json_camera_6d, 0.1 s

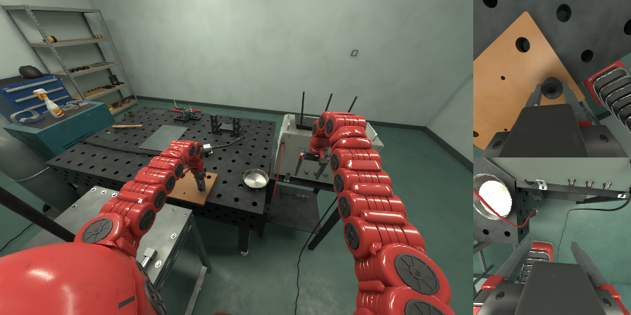R 315 77 710, 0 76 65, 97 17 -19, 80. L -194 160 867, 0 75 66, 71 47 -53, 39. Camera 738, 0 -76 -65
{"right": {"position": [0.315, 0.077, 0.710], "rotation": [0.255, -0.633, 0.731, 0.967, 0.168, -0.191], "gripper": 0.080}, "left": {"position": [-0.194, 0.160, 0.867], "rotation": [0.709, -0.464, 0.531, 0.706, 0.466, -0.533], "gripper": 0.039}}

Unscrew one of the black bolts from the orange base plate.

{"right": {"position": [0.315, 0.077, 0.710], "rotation": [0.255, -0.633, 0.731, 0.967, 0.168, -0.191], "gripper": 0.080}, "left": {"position": [-0.194, 0.161, 0.866], "rotation": [0.124, -0.654, 0.747, 0.992, 0.077, -0.097], "gripper": 0.030}}
